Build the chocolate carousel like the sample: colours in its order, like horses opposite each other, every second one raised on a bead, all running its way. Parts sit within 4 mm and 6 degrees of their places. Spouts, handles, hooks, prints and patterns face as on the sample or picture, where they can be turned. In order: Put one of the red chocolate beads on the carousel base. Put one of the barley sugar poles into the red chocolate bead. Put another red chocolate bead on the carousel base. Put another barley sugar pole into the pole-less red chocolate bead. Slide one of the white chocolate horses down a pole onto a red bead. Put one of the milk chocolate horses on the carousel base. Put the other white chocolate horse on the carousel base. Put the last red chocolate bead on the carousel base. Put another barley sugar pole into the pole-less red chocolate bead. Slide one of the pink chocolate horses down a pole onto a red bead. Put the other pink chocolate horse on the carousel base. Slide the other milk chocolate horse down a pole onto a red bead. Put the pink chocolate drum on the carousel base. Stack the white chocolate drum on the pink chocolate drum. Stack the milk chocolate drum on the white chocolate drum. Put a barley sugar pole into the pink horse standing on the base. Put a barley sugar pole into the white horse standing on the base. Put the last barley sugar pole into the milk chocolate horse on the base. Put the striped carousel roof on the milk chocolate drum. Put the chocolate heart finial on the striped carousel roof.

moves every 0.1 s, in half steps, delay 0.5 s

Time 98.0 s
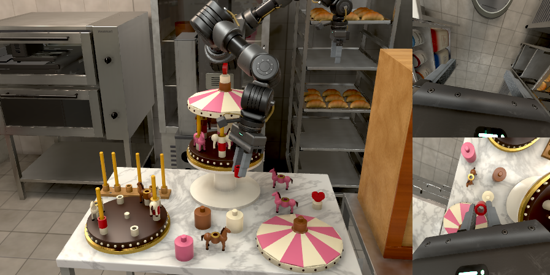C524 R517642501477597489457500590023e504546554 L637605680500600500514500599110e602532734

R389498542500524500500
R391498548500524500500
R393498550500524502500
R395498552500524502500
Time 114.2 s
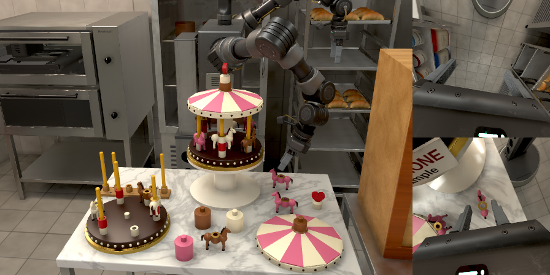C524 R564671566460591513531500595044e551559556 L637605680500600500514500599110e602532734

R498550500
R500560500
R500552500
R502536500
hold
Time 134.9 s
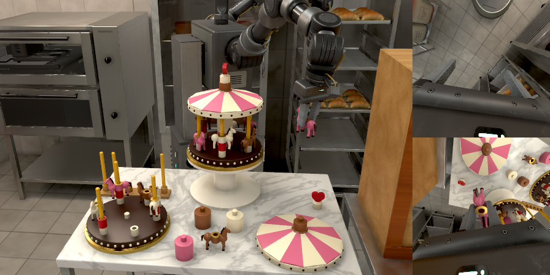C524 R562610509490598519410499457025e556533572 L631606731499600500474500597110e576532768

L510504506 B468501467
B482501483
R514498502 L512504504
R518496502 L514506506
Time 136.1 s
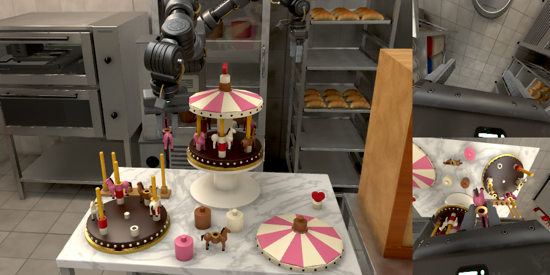C524 R472610495496598520402500482025e479533556 L597605692500600500500500600110e553532739

hold
R494496500500502500500 L496498500 B500500500
R494490500500508500500
R490498500500518500500
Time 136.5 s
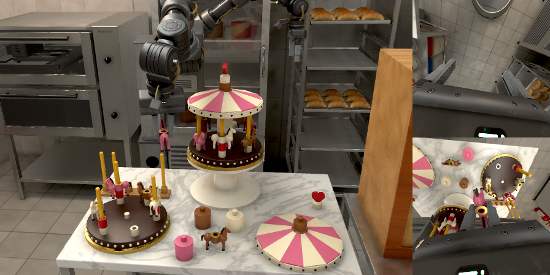C524 R471610495497598521402500482025e479533556 L596605691500600500500500600110e553532739

R484522500500528500500
R476546500500536500500
R470562495500540500500
R470568495500542500500
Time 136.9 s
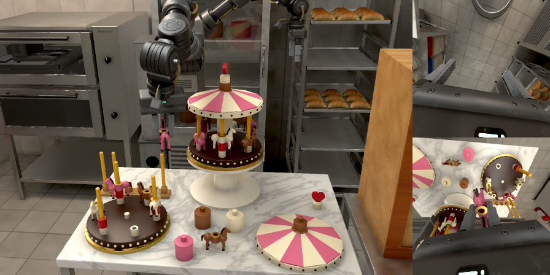C524 R470609495497598521401500483025e479533556 L595605691500600500500500600110e553532739

R472570496500542500500
R474568498500542502500
R474568498500542502500
R472568498500542500500
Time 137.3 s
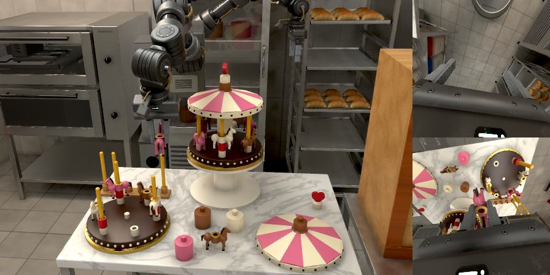C524 R467615494501598521400500504025e474536555 L596605691500600500500500600110e553532739

R472570496498542500500
R472570496498540500500
R472568496500540500500
R472568498500542500500
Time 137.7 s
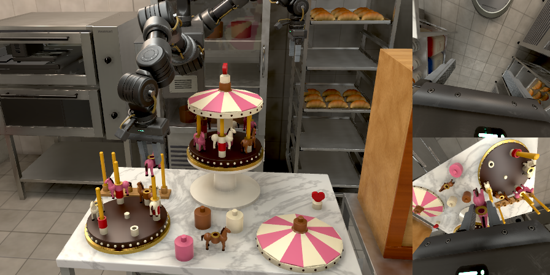C524 R461629493507598520406500533025e465544551 L596605691500600500500500600110e553532739

R472570498500542502500
R472568496500542502500
R472566496500540500500
R474560496500536500500
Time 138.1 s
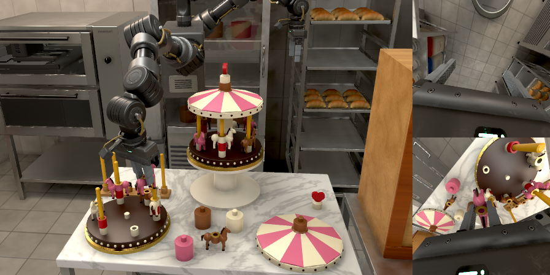C524 R456644492513598516419501559025e456553548 L596605691500600500500500600110e553532739

R478552498500530502500
R484536498500522502500
R490524498498516502500
R494512500498508500500
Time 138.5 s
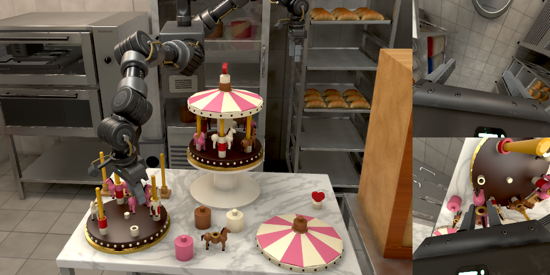C524 R450658491517598512440500580025e448565547 L596605691500600500500500600110e553532739

R496504502500504500500
hold
hold
R502498500
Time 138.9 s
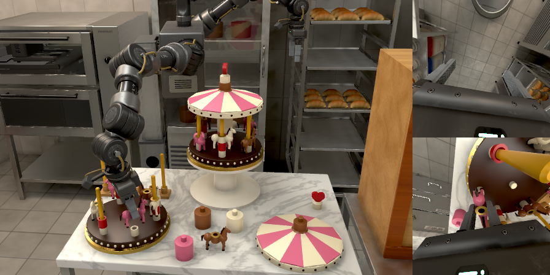C524 R446668490519598509457500590025e444574547 L596605691500600500500500600110e553532739

hold
hold
R500506500500498500500
R500516500
R502526500
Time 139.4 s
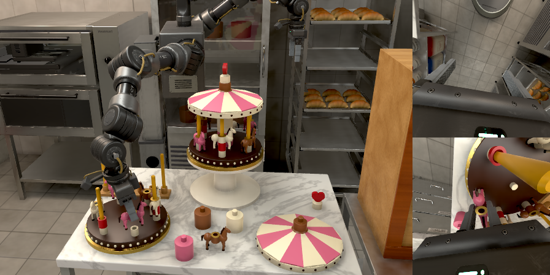C524 R445669490519598508460500592025e442576547 L596605691500600500500500600110e553532739

R500532500
R500528500
R500518502
R500508502
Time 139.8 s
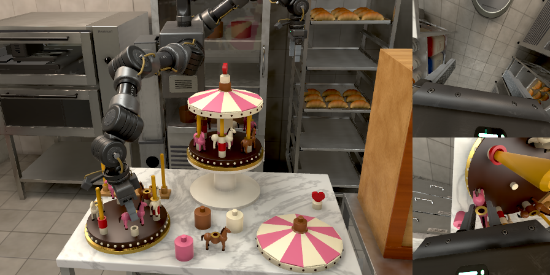C524 R446669490519598508460500591025e443576547 L596605691500600500500500600110e553532739

hold
hold
hold
R498500500500500500513
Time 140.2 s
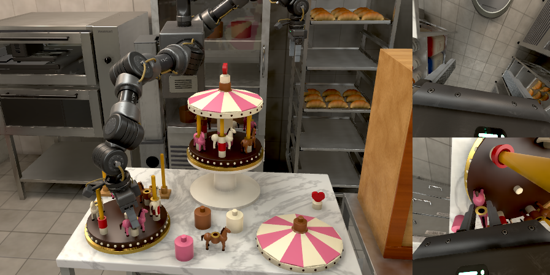C524 R446675490519598509459500591025e443580546 L596605691500600500500500600110e553532739

hold
hold
hold
hold
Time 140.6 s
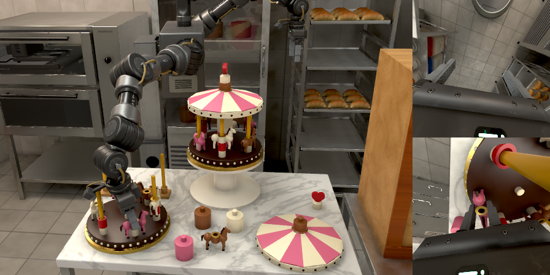C524 R446676490519598509459500591025e443581546 L596605691500600500500500600110e553532739

hold
R502482502498498500506
R502462502498496500500
R508438504498488502500
R518426508498476506500
R526440512496466508500
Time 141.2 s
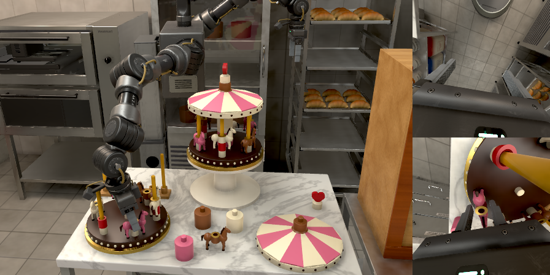C524 R446676490519598509459500591038e443581546 L596605691500600500500500600110e553532739

R530468513494462508500
R530488511494460508500
R528496510494460508500
R530500511494460508500
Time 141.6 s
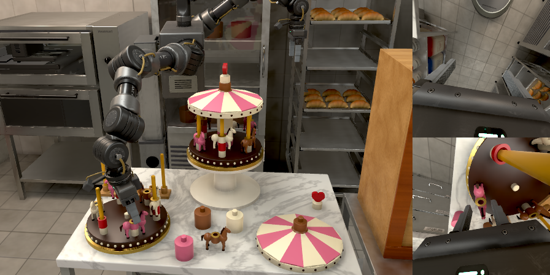C524 R447668490517598508454501589044e443575547 L595605691500600500500500600110e553532739

R530500511492460506500
R530498511492460506500
R530498511492460506500
R530498511490460506500
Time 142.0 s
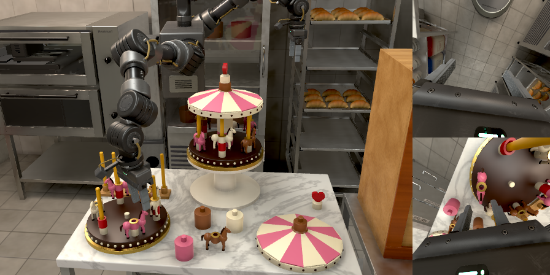C524 R453661493509599508432501573044e445564548 L596605691500600500500500600110e553532739

R530500509490460504500
R530500507490460502500
R532500505490460502500
R530498505490462502500
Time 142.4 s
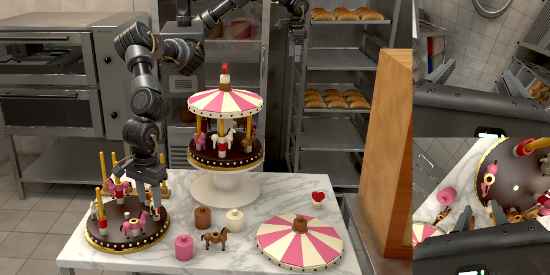C524 R458661495502600504414500551044e448559549 L596605691500600500500500600110e553532739

R530498503490462502500
R530498499488460502500
R532498497488460500500e500492504
R532498497490460498500e498494504
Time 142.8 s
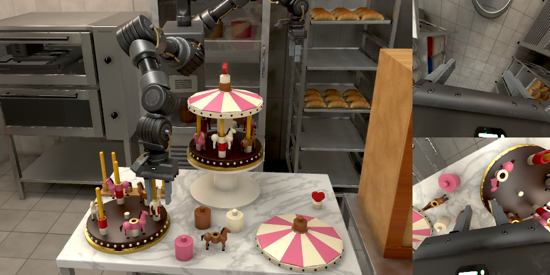C524 R465661497500600497403501525044e450554550 L596605691500600500500500600110e553532739

R532498495490460498500e500496502
R532500493490460498500
R532500491490460498500
R532498491490460496500
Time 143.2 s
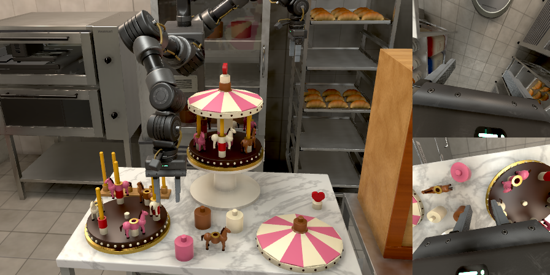C524 R471661497500599489400500497044e452551551 L596605691500600500500500600110e553532739

R532498489490460494500
R532498487490460494500
R532498485490460494500
R532498485490460494500
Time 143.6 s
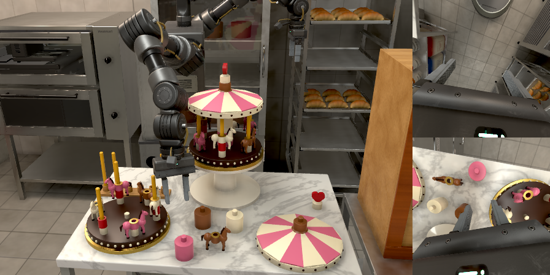C524 R478661496506598483405500469044e452550551 L596605691500600500500500600110e553532739

R532498483492460492500
R532498483492462492500
R532498483492462492500
R532498483492460492500
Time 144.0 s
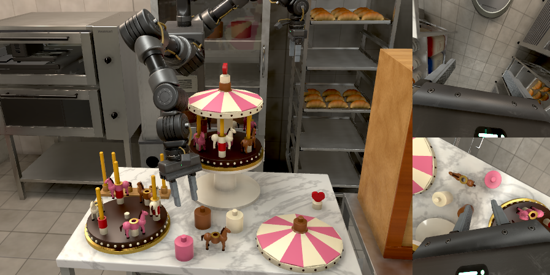C524 R484661493515597479418501443044e452551551 L596605691500600500500500600110e553532739

R532498485494460490500
R532498485494460490500
R532500485496460490500
R532508487496460490500
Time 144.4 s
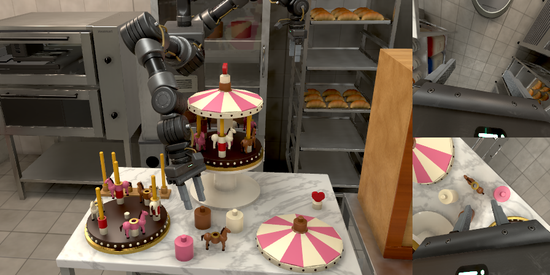C524 R491660490526594479437500423044e453552550 L596605691500600500500500600110e553532739

R530518487496464490500
R526536490498470492500
R518548492498478494500
R510546496498488496500
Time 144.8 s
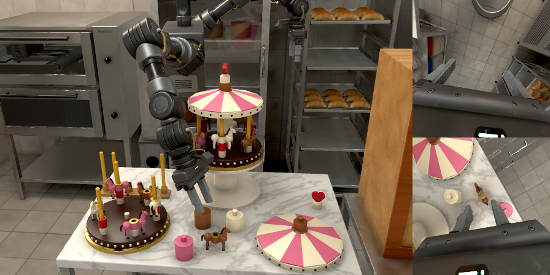C524 R498660487537592485461500408044e455556548 L596605691500600500500500600110e553532739

R504532498
R500514502500500500500
hold
R498498502
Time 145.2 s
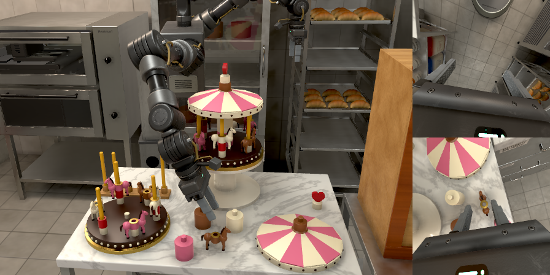C524 R503665484545589493484501401044e458564544 L596605691500600500500500600110e553532739

hold
hold
hold
R498514500
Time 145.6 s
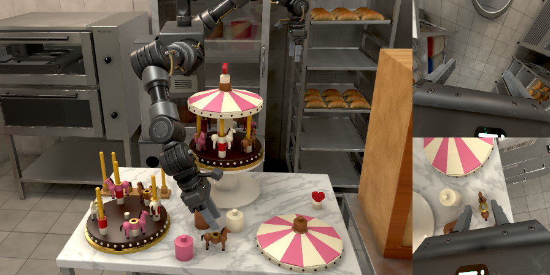C524 R505671484547588495488500401044e460570542 L596605691500600500500500600110e553532739

R498530500
R498550498
R498560498
R500554498
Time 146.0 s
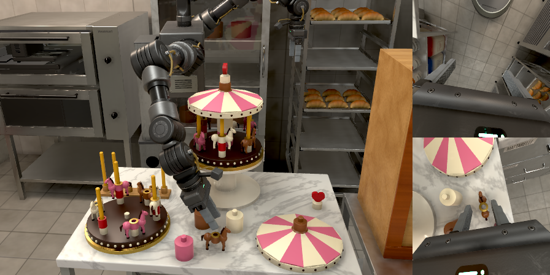C524 R504671484547588495488500401044e460570542 L596605691500600500500500600110e553532739

R500536500498502500500
hold
R498502504
hold
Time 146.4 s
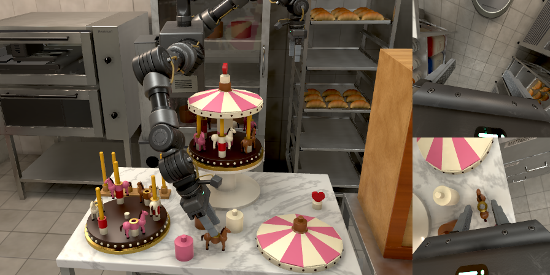C524 R504678484547588495487500401044e461575541 L596605691500600500500500600110e553532739

R500500500500500500479
hold
hold
hold
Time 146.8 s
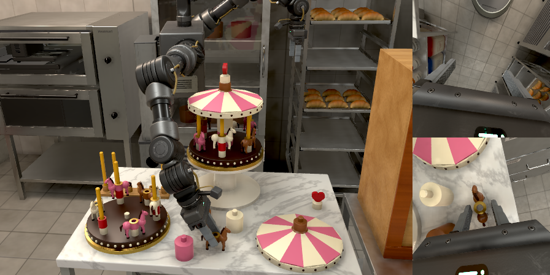C524 R504685483547588494487500401044e463581540 L596605691500600500500500600110e553532739

hold
hold
R500484502
R496466500
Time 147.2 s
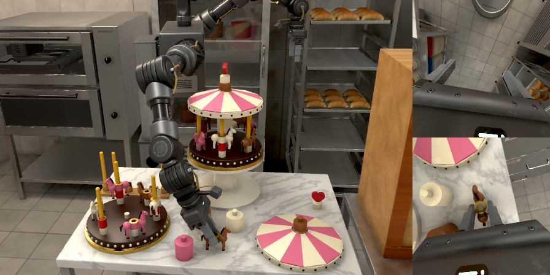C524 R504685483547588493487500401025e463581540 L596605691500600500500500600110e553532739

R482438498502502500500
R468416495502504500500e466442519
R446408491500508500500
R428416489500512500500
R414430484500516500500
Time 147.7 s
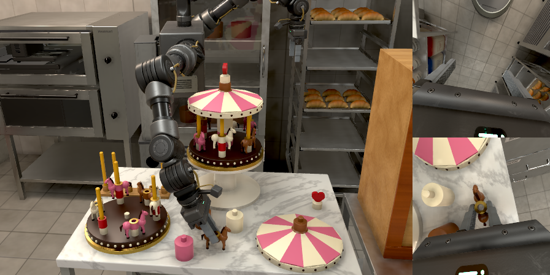C524 R504683484547588494487500401025e463580540 L596605691500600500500500600110e553532739

R408440482500516500500
R402446484500516500500
R402448488500516500500
R398446496500518500500
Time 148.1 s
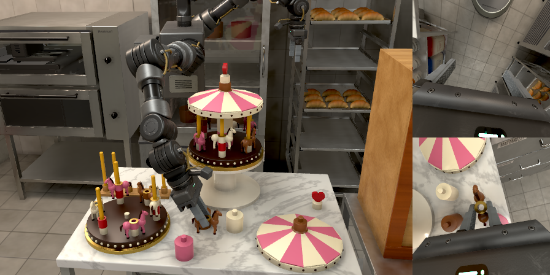C524 R496667482546588492483500402025e456569543 L596605691500600500500500600110e553532739

R400446504500518500500
R402446514500518500500
R404446520500518500500
R405446528500518500500
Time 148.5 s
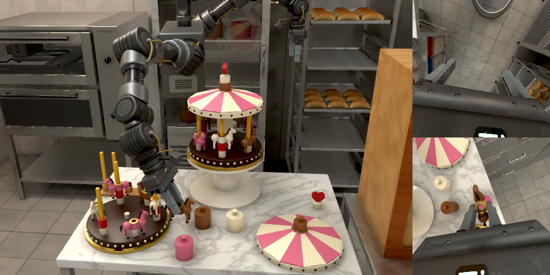C524 R477655478545588487471500404025e447562548 L596605691500600500500500600110e553532739

R405448534500518500500
R407450542500518500500
R409458544500516500500
R411482544500516500500
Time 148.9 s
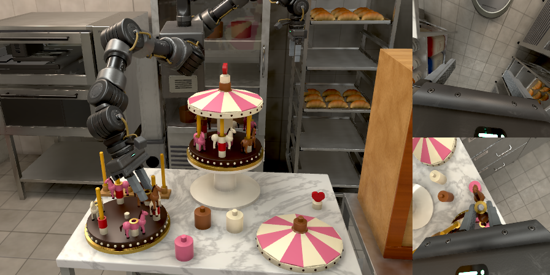C524 R457644479543588481460500409025e437557555 L596605691500600500500500600110e553532739

R419512541500516500500
R445540529
R470550513500506500500
R490544504
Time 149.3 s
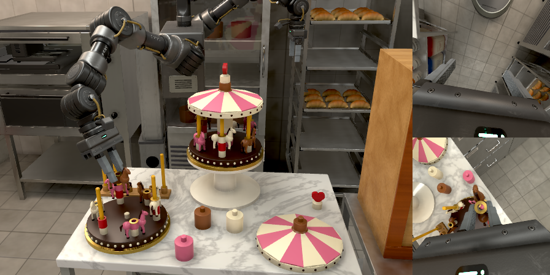C524 R438634486540588476448500414025e428549565 L596605691500600500500500600110e553532739

R498530500
hold
R500502502
hold
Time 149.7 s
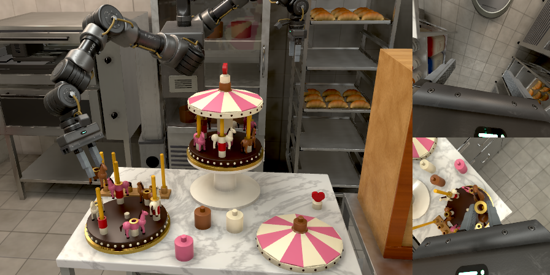C524 R424637492538588472441500419025e420549572 L595605691500600500500500600110e553532739

hold
hold
R502508500
R502518500500502500500
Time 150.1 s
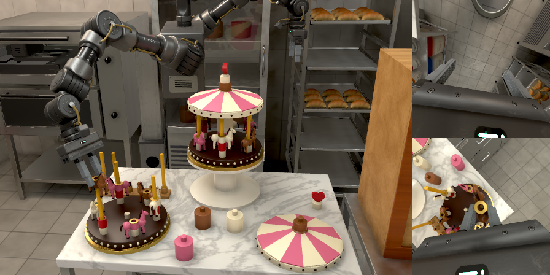C524 R423643492538588472440500420025e419552572 L596605691500600500500500600110e553532739

R500532502
R498544500
R500564500
R500580500
